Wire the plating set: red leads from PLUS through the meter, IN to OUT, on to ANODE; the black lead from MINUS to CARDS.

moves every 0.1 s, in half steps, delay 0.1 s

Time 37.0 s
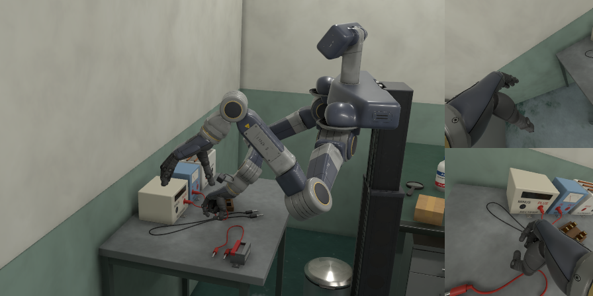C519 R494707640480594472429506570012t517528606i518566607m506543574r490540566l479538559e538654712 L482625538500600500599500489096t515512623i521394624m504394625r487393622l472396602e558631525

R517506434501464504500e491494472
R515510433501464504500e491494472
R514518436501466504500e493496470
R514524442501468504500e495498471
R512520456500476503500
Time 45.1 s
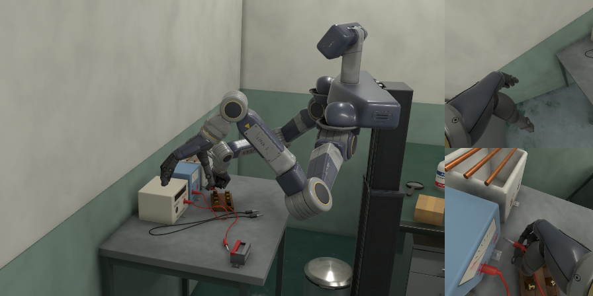C519 R490712718461592495536520591003t519534606i518558608m507545563r490543556l478542551e562661741 L482625538500600500599500489096t515512623i521394624m504394625r487393622l472396602e558631525

R500500503500492503500
R497500502500484503500
R494498505500480503500
R490498507501478502500
R488500507501484502500
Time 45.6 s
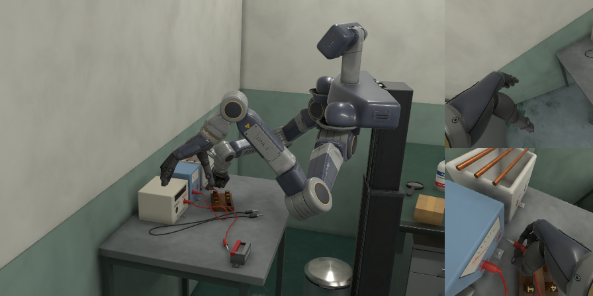C519 R489712719461591490525521595003t519534606i518558608m507545563r490543556l478542551e564661743 L482625538500600500599500489096t515512623i521394624m504394625r487393622l472396602e558631525

R486500505
R488500504
R492498503
R497498502
hold
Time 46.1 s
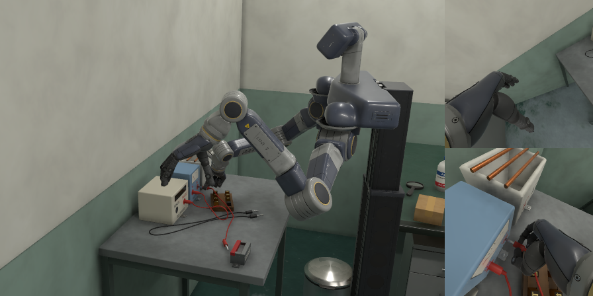C519 R485712719461591489520520596003t519534606i518558608m507545563r490543556l478542551e563660743 L482625538500600500599500489096t515512623i521394624m504394625r487393622l472396602e558631525

hold
hold
R500498503t500504498i501494497m500500501r500500501
R498498504t500507497i501492495l500500501
R495498504t501508496i502490494
R492498506t501509496i502490495m500500499r500500499l501500500
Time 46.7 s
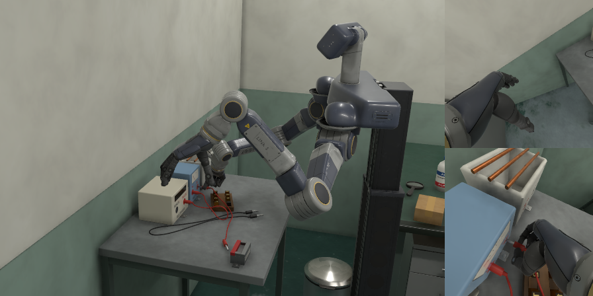C519 R485712720461591489520520596003t518534606i518557608m507545564r490543557l478542551e563660743 L482625538500600500599500489096t515512623i521394624m504394625r487393622l472396602e558631525

R488498507t501510496i502489495l500500499e488490501
R483498508t502512494i503487493
R480498507500498500500t503515492i503486491
R480498507t503517491i504484490
R476498508t503518490i504482488
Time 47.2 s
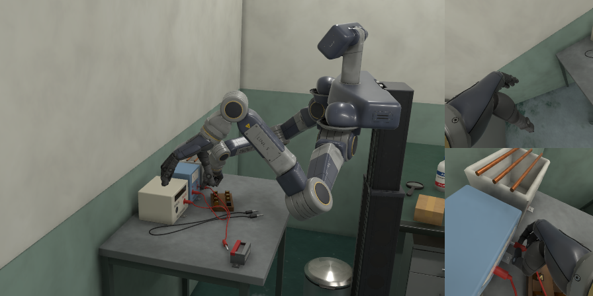C519 R482712721462592488520520596002t517534606i518557608m507545563r490543556l478542551e561658743 L482625538500600500599500489096t515512623i521394624m504394625r487393622l472396602e558631525

R473496511500500503500t504520489i504481487
R474498509
R480496507
Rt503520489
R488496507
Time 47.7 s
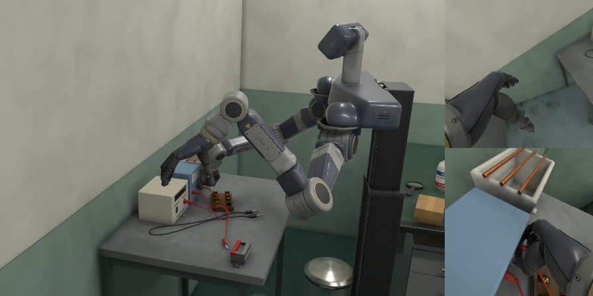C519 R479712722462592488520521596001t516535605i519557608m507545563r490543556l478542551e559658742 L482625538500600500599500489096t515512623i521394624m504394625r487393622l472396602e558631525

R494496505
R501496502
R502498503
R501498502
hold
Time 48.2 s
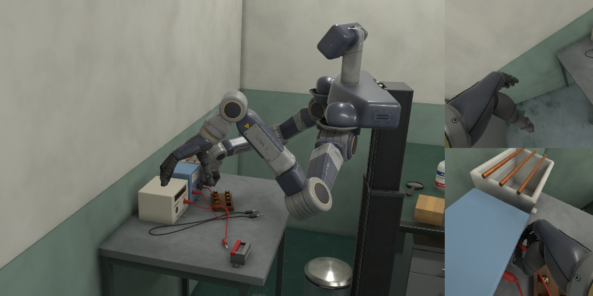C519 R479712721461591488520521596001t516535605i519557608m507545563r490543556l478542551e560658742 L481625538500600500599500489096t515512623i521394624m504394625r487393622l472396602e558631525

hold
Rt502515492i503484490
Rt501505497i501494497
Rt500499500i500501500
Rt500498500i500502500
Rt500496501i500503500
Rt500496501i500503500
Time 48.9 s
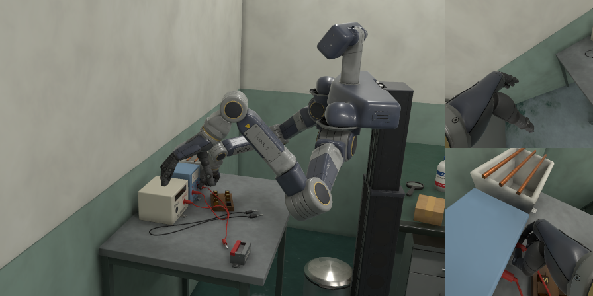C519 R479712721461591488520521596004t517533606i518559608m507545563r490543556l478542551e560658742 L482625538500600500599500489096t515512623i521394624m504394625r487393622l472396602e558631525

Rt500493501i499507499m500499505r500498503l501499504
Rt501497499m500499506r500497504l500499503
Ri499503500m500500506r500498506l501498506
Rt501501500m500500506l500500503
Rm500500505l500500503
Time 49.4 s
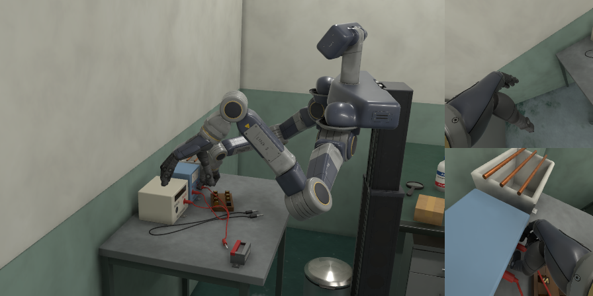C519 R479712722461591488519521596013t517527606i518566608m507544569r490540561l478540555e560658742 L482625538500600500599500489096t515512623i521394624m504394625r487393622l472396602e558631525

Rr500500502l500500502
R504498502r500500502
R507494500m500500501r500500502
R509488498r500500502l501500501
R515478496e502490509
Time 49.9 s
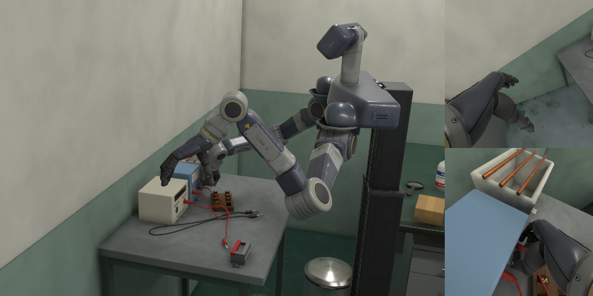C519 R480712721461591488519521596012t518528607i517566608m507544574r490540565l478540559e560658743 L482625538500600500599500489096t515512623i521394624m504394625r487393622l472396602e558631525

R522468493500498500500
R527468482502492499500
R529474468502482499500
R522488456503474500500
R517500447503468500500e498498501
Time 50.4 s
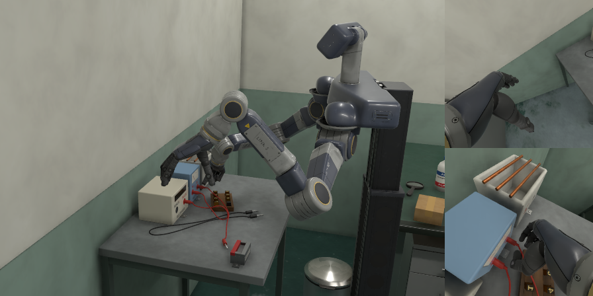C519 R485705717462592486513520597012t518528607i517566608m507544574r490540566l479540559e562657745 L482625538500600500599500489096t515512623i521394624m504394625r487393622l472396602e558631525

R514502442504464499500e493494500
R512502443504462499500e493496500
R514502442503462500500e493496498
R515502443503464500500e493496498
R515502443503464500500e490494497
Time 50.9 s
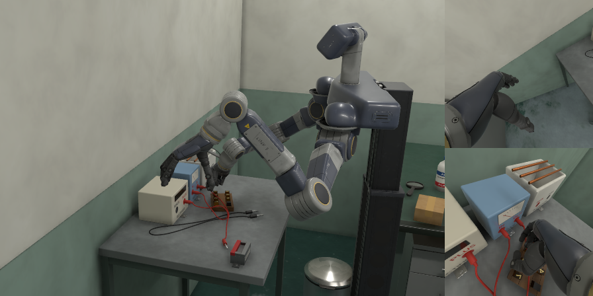C519 R489705701468592478479516597012t518528607i517566608m507544574r490540566l479540559e561656745 L482625538500600500599500489096t515512623i521394624m504394625r487393622l472396602e558631525

R515502443503464500500e489494496
R515500443504464502500e488494494
R512500443502464503500e486492495
R512500443502464503500
R515502443503464500500
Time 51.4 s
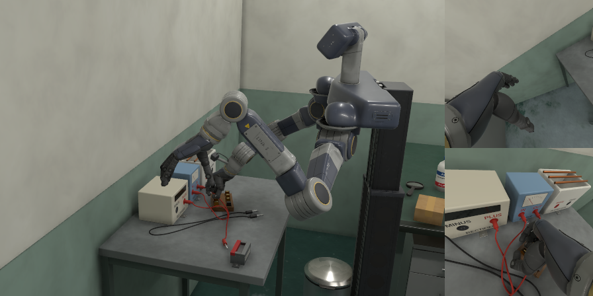C519 R493706684476593472448512584012t518528607i517566608m507544574r490540566l479540559e558654744 L482625538500600500599500489096t515512623i521394624m504394625r487393622l472396602e558631525

R515502443503464500500
R514500442502462503500e481488492
R514500442501462504500e480486490
R515502443502464503500e482490489
R513502445502464503500e480492487
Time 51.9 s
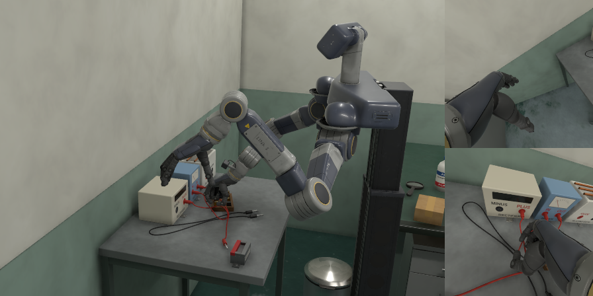C519 R496706668485593467421509561012t518528607i517566608m507544574r490540566l479540559e553652741 L482625538500600500599500489096t515512623i521394624m504394625r487393622l472396602e558631525

R514502442501464504500e479490486
R514500442500464503500
R512500443501464504500
R513502445501464504500
R515502443501464504500e477486480
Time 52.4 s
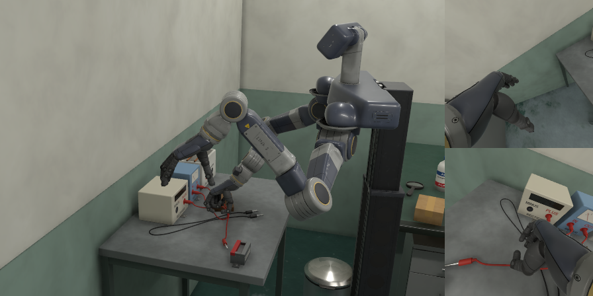C519 R500707651494594466405505530012t518528607i517566608m507544574r490540566l479540559e547650737 L482625538500600500599500489096t515512623i521394624m504394625r487393622l472396602e558631525

R514506442500464503500e475484477
R514512442500464503500e478490474
R513518445501466504500e481496475
R512522450500468503500e483498475
R511520462498476504500e488500481
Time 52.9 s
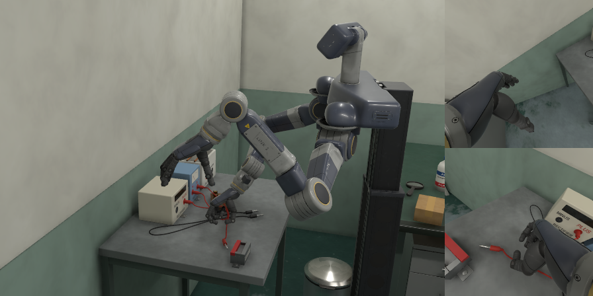C519 R504710635503594467400502496012t518528607i517566608m507544574r490540566l479540559e541647730 L482625538500600500599500489096t515512623i521394624m504394625r487393622l472396602e558631525

R507512477498484504500e493500488
R506504491
hold
hold
hold
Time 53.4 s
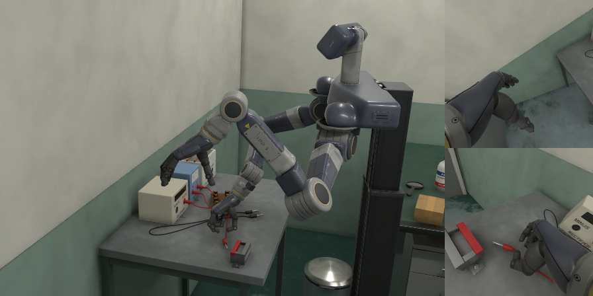C519 R505713629505594466401500483012t518528607i517566608m507544574r490540566l479540559e539647727 L482625538500600500599500489096t515512623i521394624m504394625r487393622l472396602e558631525

R504506495500502500500
R505512486500504500500
R506518478500506500500
R506524475500506500500
R508524481500506500500
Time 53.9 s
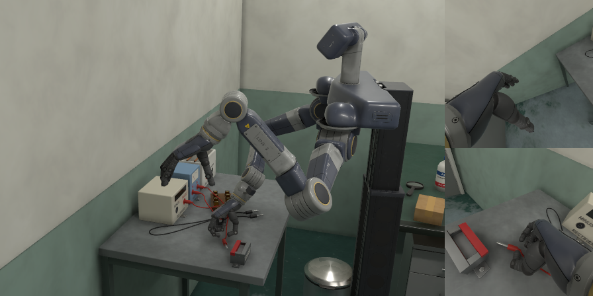C519 R506717625505594466401500486012t518528607i517566608m507544574r490540566l479540559e540650723 L482625538500600500599500489096t515512623i521394624m504394625r487393622l472396602e558631525

R506518491
R502514499
R501514502
R504512502
R503506500e498498497
